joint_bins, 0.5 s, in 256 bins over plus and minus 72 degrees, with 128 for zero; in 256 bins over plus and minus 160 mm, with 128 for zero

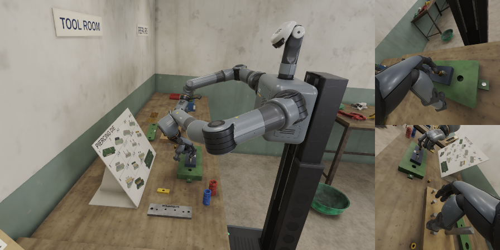R joints 44 90 -57 99 127 -53 -65, 520 -360 109, 0 0 -100, 36 93 0, 68, tips 17 5 123, 27 88 125, 6 89 125, -16 89 121. L joints 64 47 -73 101 110 -70 -75, 458 35 64, 2 2 -100, 68 73 3, 34, tips 17 -11 112, 27 -81 112, 6 -44 75, -13 -40 67. Torso joints 686. Base. Camera 385 976 633, 7 -92 -38, -99 -10 6

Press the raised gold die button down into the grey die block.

128 128 128 128 128 128 128 180 128 128 128 128 128 128 128 128 128 128 128 128 127 126 125 126 126 131 126 91 128 128 128 127 127 130 128 128 128 128 128 128 127 128 128 128
